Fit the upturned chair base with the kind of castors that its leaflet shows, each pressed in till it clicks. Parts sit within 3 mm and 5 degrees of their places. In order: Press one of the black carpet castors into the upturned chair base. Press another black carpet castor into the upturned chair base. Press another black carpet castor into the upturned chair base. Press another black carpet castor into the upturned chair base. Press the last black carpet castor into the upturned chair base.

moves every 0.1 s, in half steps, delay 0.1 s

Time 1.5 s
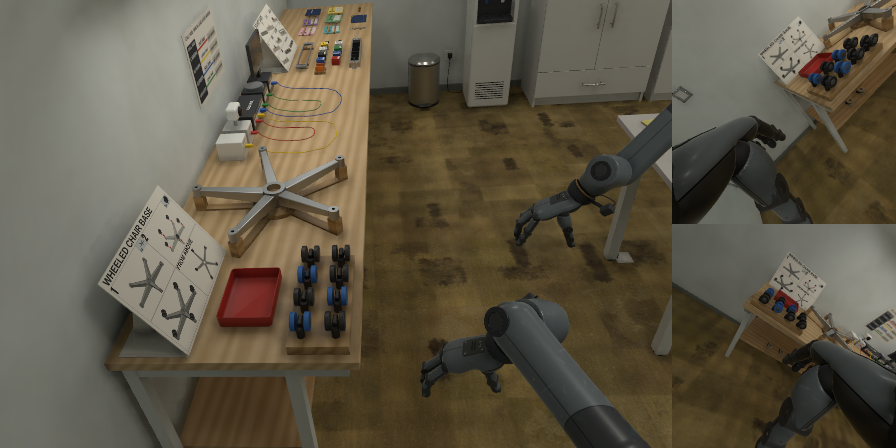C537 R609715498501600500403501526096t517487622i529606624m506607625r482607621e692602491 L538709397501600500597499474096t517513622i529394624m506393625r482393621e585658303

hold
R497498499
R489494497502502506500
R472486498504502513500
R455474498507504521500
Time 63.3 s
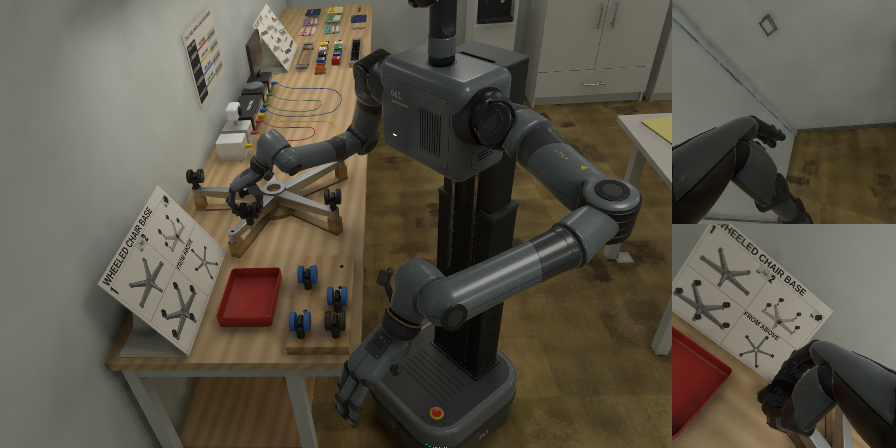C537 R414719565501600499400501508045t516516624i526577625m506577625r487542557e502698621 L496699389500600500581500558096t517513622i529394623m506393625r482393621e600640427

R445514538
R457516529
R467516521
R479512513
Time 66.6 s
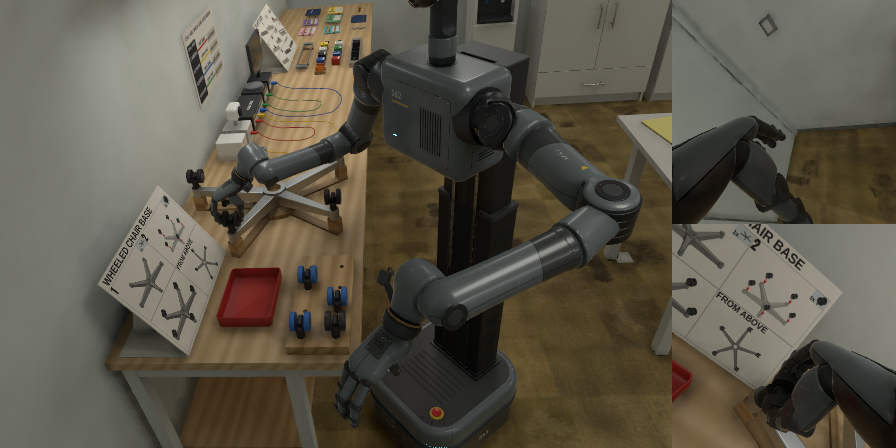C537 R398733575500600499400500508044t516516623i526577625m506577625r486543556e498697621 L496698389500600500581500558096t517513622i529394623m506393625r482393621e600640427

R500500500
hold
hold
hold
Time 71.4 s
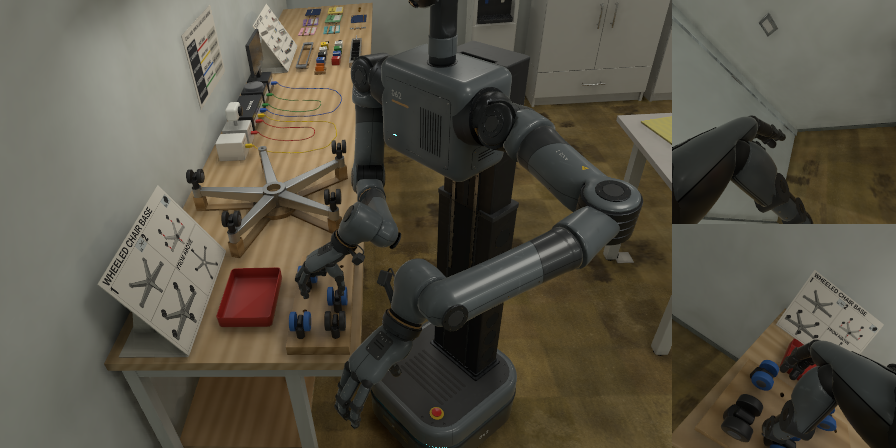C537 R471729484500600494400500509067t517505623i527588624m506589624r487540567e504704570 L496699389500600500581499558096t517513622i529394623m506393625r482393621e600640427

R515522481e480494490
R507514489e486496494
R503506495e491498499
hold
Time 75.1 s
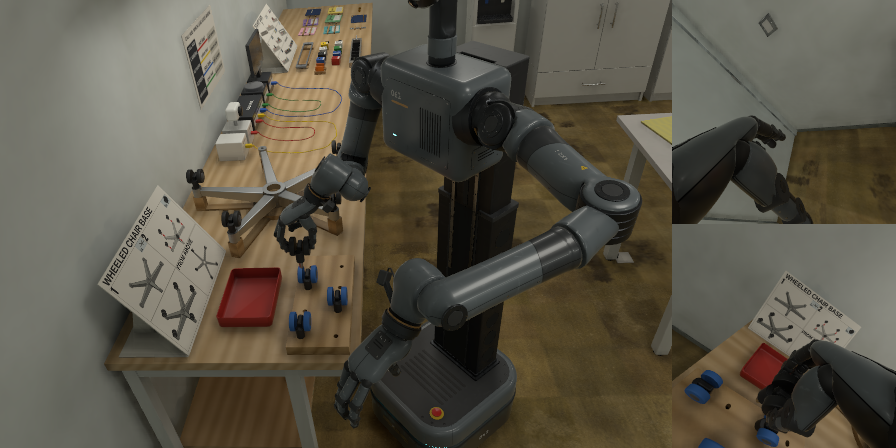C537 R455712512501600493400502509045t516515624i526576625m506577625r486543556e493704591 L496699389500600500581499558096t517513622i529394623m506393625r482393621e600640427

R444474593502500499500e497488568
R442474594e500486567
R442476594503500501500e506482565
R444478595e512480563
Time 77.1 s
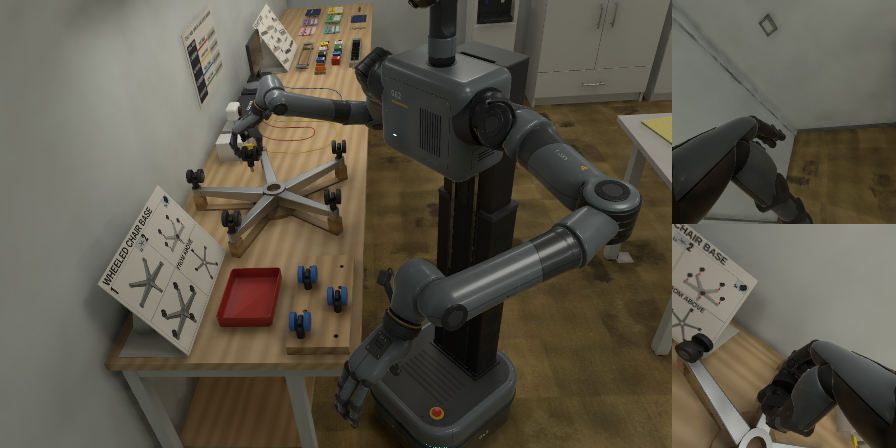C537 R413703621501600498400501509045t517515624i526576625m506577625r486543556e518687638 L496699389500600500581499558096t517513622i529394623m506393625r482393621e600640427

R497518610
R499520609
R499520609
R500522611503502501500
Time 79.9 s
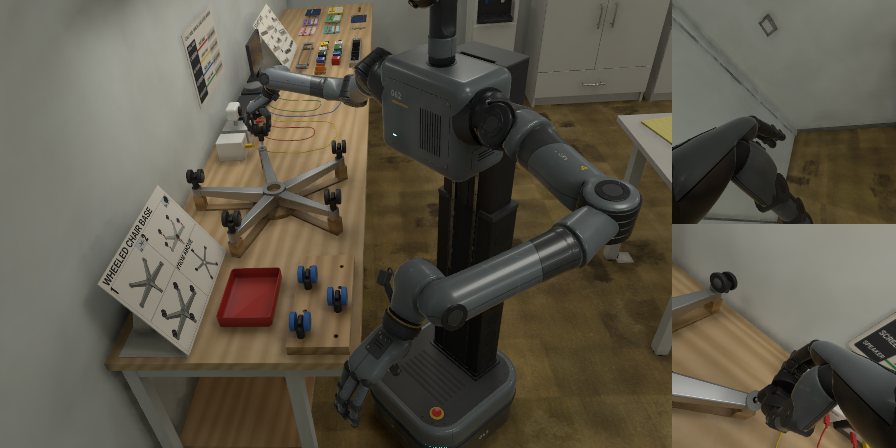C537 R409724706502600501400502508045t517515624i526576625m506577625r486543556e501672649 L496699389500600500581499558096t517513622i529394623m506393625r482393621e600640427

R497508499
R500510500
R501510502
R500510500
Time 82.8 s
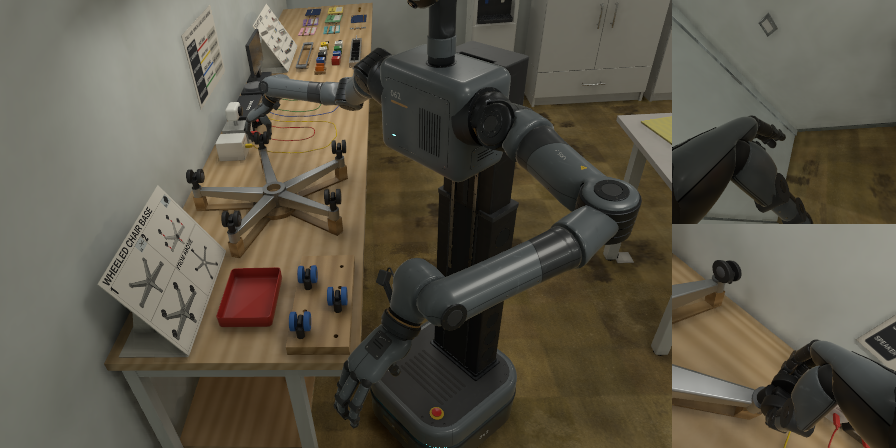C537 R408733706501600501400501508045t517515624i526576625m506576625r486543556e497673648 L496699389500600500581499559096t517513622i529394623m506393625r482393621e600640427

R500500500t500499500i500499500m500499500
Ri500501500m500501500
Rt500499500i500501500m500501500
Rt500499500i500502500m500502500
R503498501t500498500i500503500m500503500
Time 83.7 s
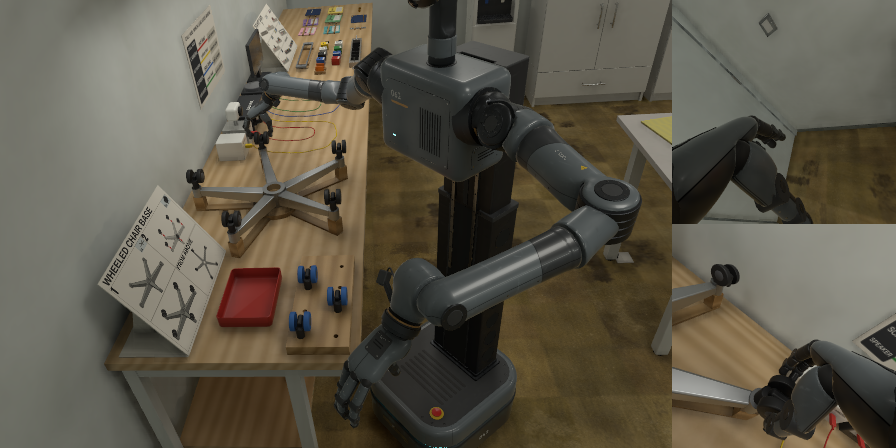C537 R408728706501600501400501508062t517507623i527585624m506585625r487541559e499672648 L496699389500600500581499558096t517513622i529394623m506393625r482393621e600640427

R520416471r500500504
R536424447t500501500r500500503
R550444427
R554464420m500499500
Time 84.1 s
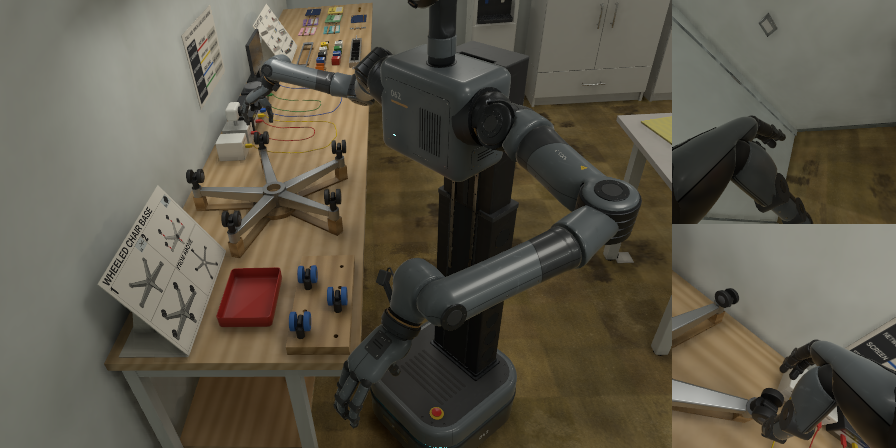C537 R412711700500600501400500508068t517504624i527588625m506589625r487540565e510672651 L496699389500600500581499558096t517513622i529394623m506393625r482393621e600640427

R546480433
R532488454
R514496477
hold
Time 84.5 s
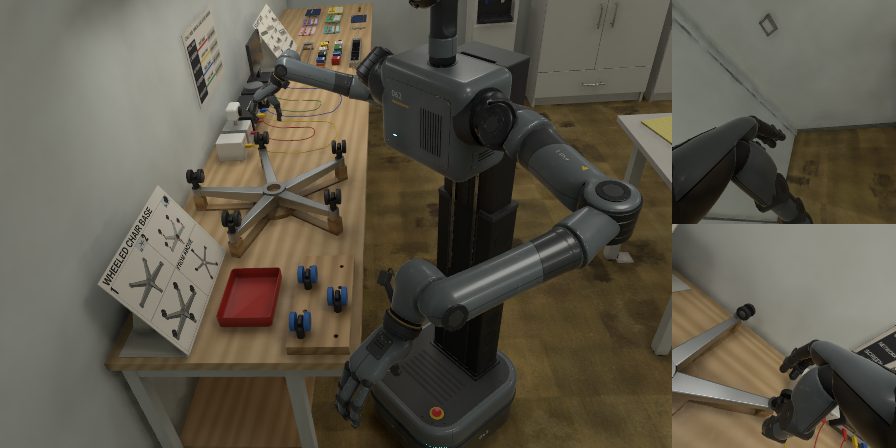C537 R422705686500600502400500508067t517505624i527588625m506588625r487540566e524676648 L496699389500600500581499558096t517513622i529394623m506393625r482393621e600640427

hold
hold
hold
hold
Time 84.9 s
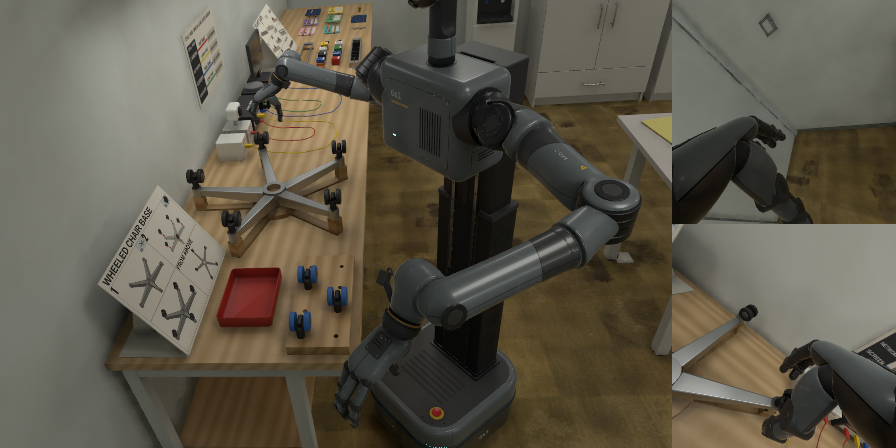C537 R422705685501600501400501508067t517505624i527588625m506588625r487540566e525676648 L496699389500600500581499558096t517513622i529394623m506393625r482393621e600640427

hold
hold
hold
hold
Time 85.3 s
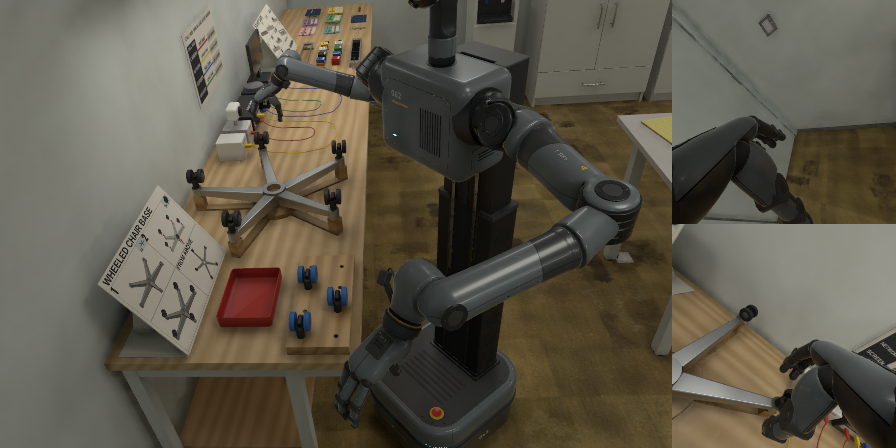C537 R422705685501600501400501508067t517505624i527588625m506588625r487540566e525676648 L496699389500600500581499558096t517513622i529394623m506393625r482393621e600640427

hold
hold
hold
hold
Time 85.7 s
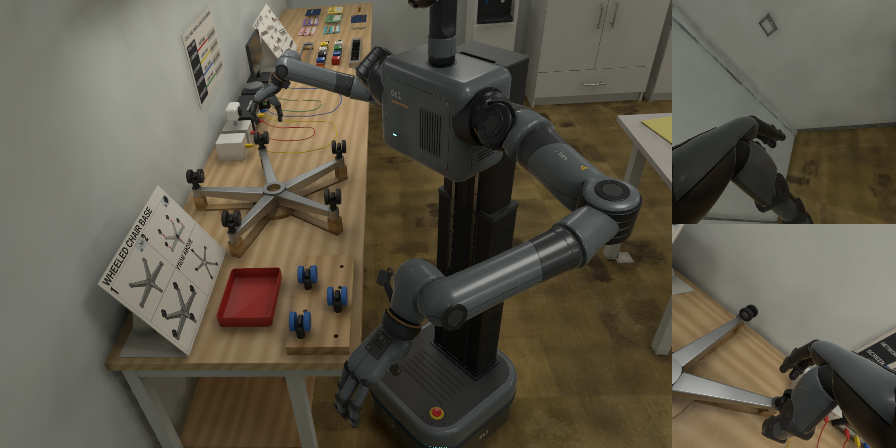C537 R422705685501600501400501508067t517505624i527588625m506588625r487540566e525676648 L496699389500600500581499558096t517513622i529394623m506393625r482393621e600640427

done
